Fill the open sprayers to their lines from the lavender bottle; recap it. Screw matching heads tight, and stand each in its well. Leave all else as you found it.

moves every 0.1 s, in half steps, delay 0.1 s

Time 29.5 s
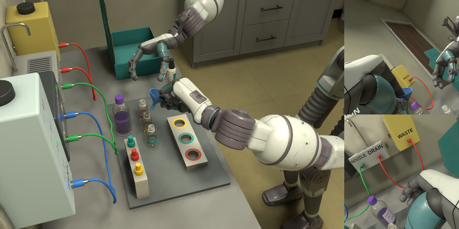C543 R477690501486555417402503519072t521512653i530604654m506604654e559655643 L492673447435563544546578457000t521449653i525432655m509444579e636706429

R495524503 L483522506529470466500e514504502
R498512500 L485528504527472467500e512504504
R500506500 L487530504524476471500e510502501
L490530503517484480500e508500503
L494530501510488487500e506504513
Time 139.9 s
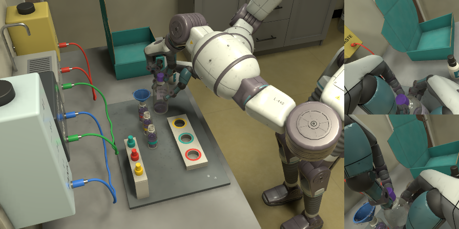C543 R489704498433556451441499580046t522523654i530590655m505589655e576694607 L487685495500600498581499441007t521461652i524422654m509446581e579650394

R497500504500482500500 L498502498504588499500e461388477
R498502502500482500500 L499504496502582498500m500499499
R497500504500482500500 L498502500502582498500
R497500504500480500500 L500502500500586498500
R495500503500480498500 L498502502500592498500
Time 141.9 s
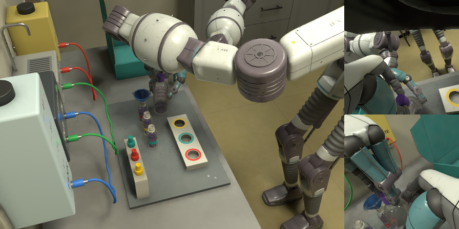C543 R489704499458556429414499551046t522523654i530590655m506589655e571677631 L487685495500600500421500439011t521463652i524419655m509445579e551626420

R505500497500524500500 L501502496502388500500t501502500i500497500
R505500495500526500500 L501498494504386501500t502502500e569520390
R505500495500524500500 L502498498504394501500t501502500
R503500496500522500500t501531492e504528456 L502498500504402503500t500503500m500501505
R502500498500520500500 L502500502504410503500i499499500m500502509
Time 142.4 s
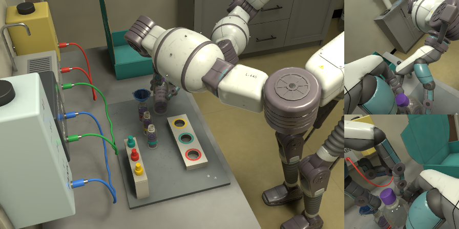C543 R489704498445556438425499566046t522523654i530590655m506589655e574686622 L487685495501600499499499400015t522466652i523417655m509445579e564631399

R502500498500518500500 L500498502504414503500t499502501m500502509e545510452
R503500496500518500500 L500500502502416502500m499500508e546552476
R503500496500520500500 L500500502502414502500m500500503e548596502
R503500496500520500500 L500500500502410502500m500500503e545612522
R503500496500520500500 L498498500500406502500m500499502
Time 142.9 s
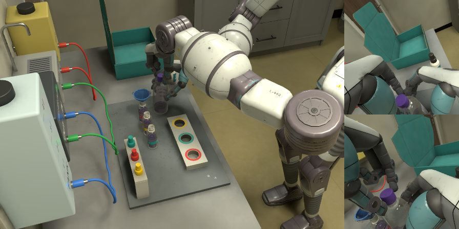C543 R489704498436556448437499578046t521523653i530590655m506589655e575691612 L486685495501600500568499427017t521468653i523416655m509447590e575639390

R501500496500520500500 L498498500500404502500
R500500498500522500500 L498498502498400502500
R503500496500524500500 L500500502498394502500m500500501
R503500496500524500500 L500498502498390502500
R500500498500518500500e514522455 L500498502498420502500e473528569
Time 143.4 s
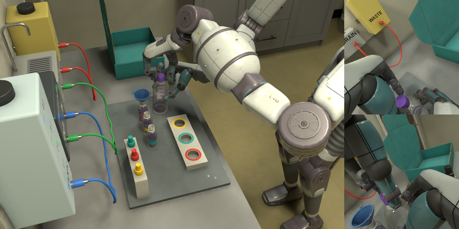C543 R490704498427557461453499588046t521523653i530590655m506589655e577697600 L486685495501600501600499504017t521468653i523416655m509446592e577656401

R500500500 L500498502496462501500t500501500
hold
hold
hold
Rt503531493 Lt500497500i500501500
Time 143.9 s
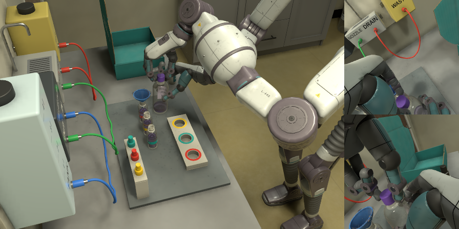C543 R489704498425557466458499591046t521523653i530590655m506589655e579700594 L486685495500600500595500530018t521469653i523416655m509446593e574660410

Lt500493500i500505500
Lt500490500i501508501
L500500500500502500500t500495500i501510501
Lt501494498i501504498
Lt502481493i503517493m500500497
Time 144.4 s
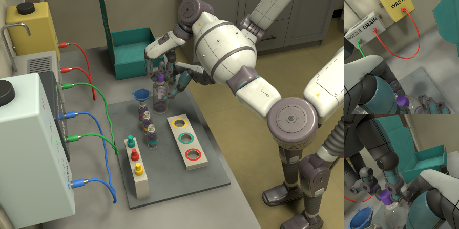C543 R489704498425557466458499591046t521523654i530590655m506589655e579700594 L486685495500600500596500529010t521464654i523421656m509446593e573659410

Lt504468488i505526488m500501496
L500500500500502500500t503467488i505530488
Lt503468487i505530487m500500496
R500500500500498500500 L500500498500510500500t504466487i506532487m500500496
R500500502500490500500 L500502498500546500500t504469488i506529488m500500496
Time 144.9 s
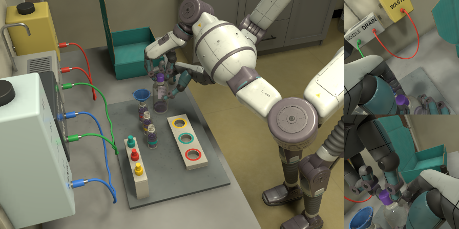C543 R489704498425557466458499591046t521523654i530590655m506589655e579700594 L486685495500600500596500528007t521461653i523422654m509446588e574659409

R497500504500482500500 L502502498500586500500t503475492i504524492m500500496
R497500504500476502500 L502502498500606500500t504472490i504527490m500500496e529456417
R500500502500476502500 L502502498502606500500t506468487i500532486m500500496
R499500504500478500500 L500502498504600499500m500500497
R497498504500480500500 L500502502504594499500t507467487m500499497e488424454
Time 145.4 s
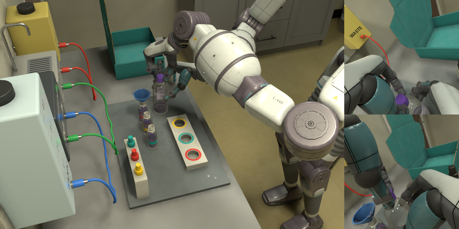C543 R489704498431556454444499583046t522523654i530590655m506589655e579697603 L487686495500600498590499456006t520460652i528422655m509446581e578652396

R497498504500480500500 L500502502504590499500e467388461
R495498503500480500500 L498502500502586498500t510468488m500498499e459388478
R497500504500482500500t502532492i500479495 L498502498502582498500
R498500502500482500500 L500504500502582498500
R498500502500482500500e488474541 L500502502502588498500t511468488i500532486m500500499e461502549
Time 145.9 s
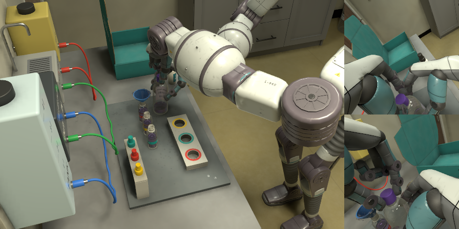C543 R489704498440556443431500573046t522523654i530590655m506589655e577692614 L487685495499600499535499406006t519460652i530422655m509444579e572631389

R497500504500480500500 L500502502500592498500
R495500503500478500500 L499504504500600498500
R495500505500476500500 L499504504498610498500i506531487e432486598
R495500505500474500500 L499502504498616498500t501467487
R493500505500474500500 L499502504498618498500
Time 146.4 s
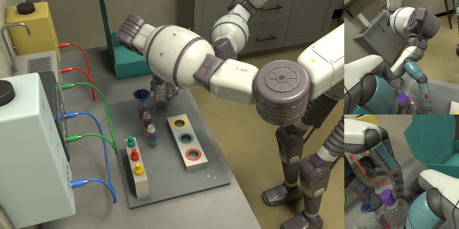C543 R490704498451556434419499559046t522522654i530589655m506589655e575685624 L486685495498600500452500412006t532460653i523421654m509445578e560630405

R493500505498480500500 L501502504499586496500t493469488i506532487e452474588
L502500502496544497500t490470488
Rt500532492i499481495
Lt489472488i506532486
hold
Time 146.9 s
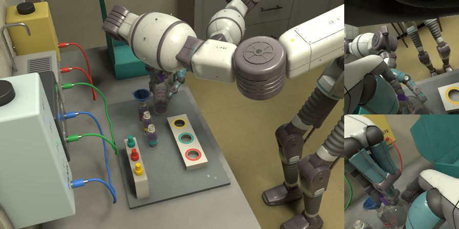C543 R489704499458556428413499550046t522522654i529589655m506588655e573679631 L486685495500600500417500444004t534458652i523422654m509445578e550625421

Rm501492498
Lt489472488i506533485
L500502502
Lt488472488
hold
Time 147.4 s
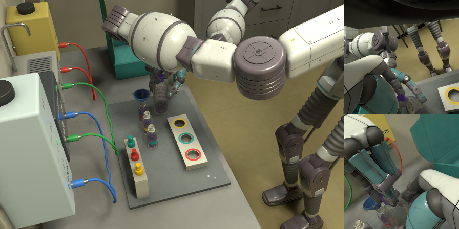C543 R489704499458556428414500550046t522522654i529589655m506588655e573679630 L486685495500600500417500444004t532458652i525422654m509445578e550625421

hold
hold
R500502498 Lt496478492i502525490
Rt499534491i501473493m501487496 L499502506t505495499i499501500
R499504496502498500500t500537489i501471492m501486495 Lt507513504i497481506m500501505
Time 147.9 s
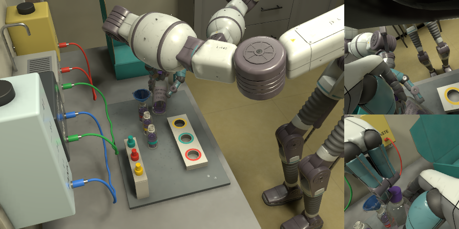C543 R489704499458555428413500550046t523525653i529592655m506590656e573679631 L487685495500600500417500444000t518450649i527438649m509445578e550625421

L499500504t506516504i497478506m500501509
Rt500538489i500471492 L499494504502496500500t502516502i496476505m500501511
Rt500538489 L499486506502492500500t498510501i495476504
L497472504500484500500i496482502m500500506
L498460500500476500500t498502500i497489500
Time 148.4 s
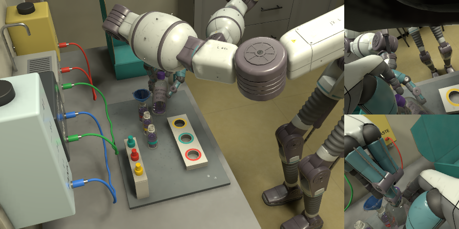C543 R489704498459555427413500549045t523524653i530590655m507589655e573679631 L486683495500600500419500442019t523468653i522412655m509446590e550625420

Rt500537489i499474493m500488496 L499460496500462500500i500501500
Rt499536490i499475494m500488497 L499466494500450500500i501508500e523494447
Rt499535491i499476494m500489497 L500480488502440498500i501509500e531500436
Rt499534491 L498488486502434500500
Rt500533491 L498496486502432500500
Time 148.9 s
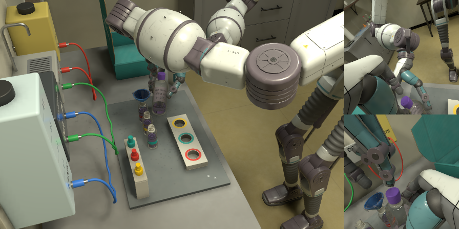C543 R489704498459555428413500549045t522524653i530590655m506589655e573679631 L486675494500600499448499415019t522469653i522413655m509446592e555623410

Ri500477494 L496494487502430500500
R500504502t499532492 L496494487502430500500e545502433
Rm500490497 L498496488502430500500e545496435
Ri499478495 L498496488502430500500e543490439
L500498488502430500500
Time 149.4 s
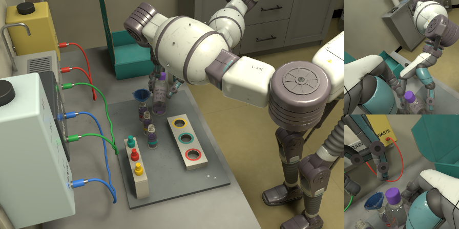C543 R489703498459556428413500549046t522524653i530590655m506589655e573679631 L485674491501600499505499400019t522469653i522414655m509446592e565624394

L498496488502430502500
L498496488502432502500
L498498486506434503500
L498504484511438506500e540504461
L499512478521446511500
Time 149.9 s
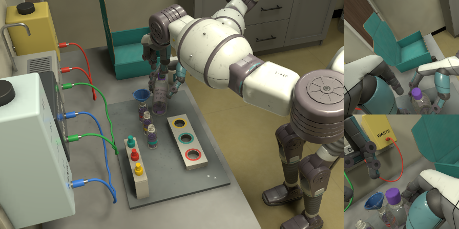C543 R489703498459555428413500549046t521524653i530590655m506589655e573679631 L485673488500600501560501420019t522469653i522414655m509446592e574622383

L500516474528452516500
L500524470534456519500
L500526472536458521500
L500528472537460523500
L500528472537460525500e594602489
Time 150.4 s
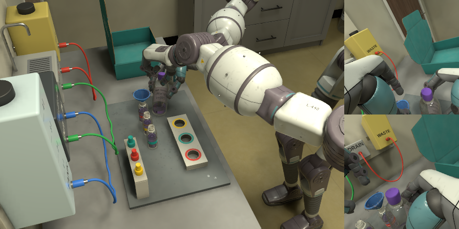C543 R489703498459556428413500549046t521524653i530590655m506589655e573679631 L484677482481595523585528454019t522469653i522414655m509446592e591634374

L500530470537460525500e593598498
L500530474537460523500e589604514
L501534478534464521500e588620536
L498536484528468518500e585628556
L495534489518476515500e568610562
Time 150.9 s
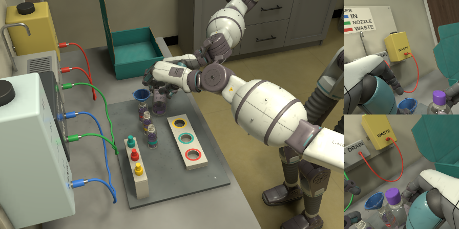C543 R489703498459556428413500549046t521524653i530590655m506589655e573679631 L483683476454580540585552495019t522469653i522414655m509446592e612659375

L493532493511484510500e551584557
L492528497505492505500e529552538
L494520501e513528522
Rt501533491 L498510502e505510509
Le501504504
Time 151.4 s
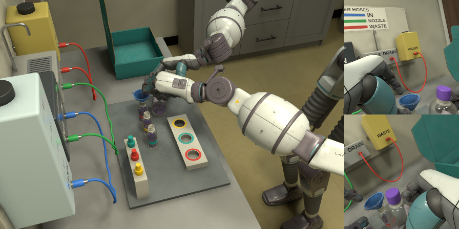C543 R489703498459556428413500549046t521524653i530590655m506589655e573679631 L481689475446574541582557506019t522469653i522414655m509446592e623676385

L500502500
Rt501534491i500477494m500489497
hold
hold
hold
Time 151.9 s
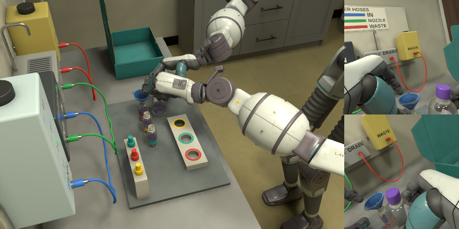C543 R489703498459556428413500549046t521524653i530590655m506589655e573679631 L481690475446574540582557507019t522469653i522414655m509446592e623677386

L498500498
hold
hold
hold
L498502502t500501500i500502500
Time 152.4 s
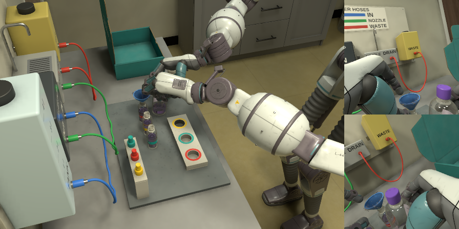C543 R489703498459556428413500549046t521524653i530590655m506589655e573679631 L481690475446574540582557506019t522469653i522414655m509446592e623677386

L497506504t500498500i501505500
L493512507t500497500i501506500
L491516509t500496500
L486520510t500496500
L486522512t500496500
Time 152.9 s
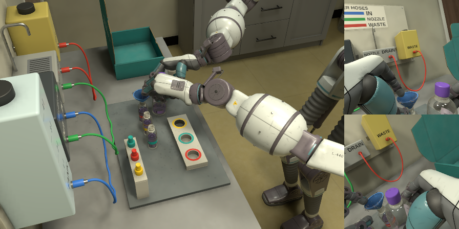C543 R489703498459556428413500549046t521524653i530590655m506589655e573679631 L480692476446574540582557506013t522467653i523420655m509446592e622678387

L484520512t500497499i501505499
L486518510t499500500i500501500
L491512507t500499500i500502500
L494510503t500494499i500505499m500500498
Lt500499500i500498500m500500501
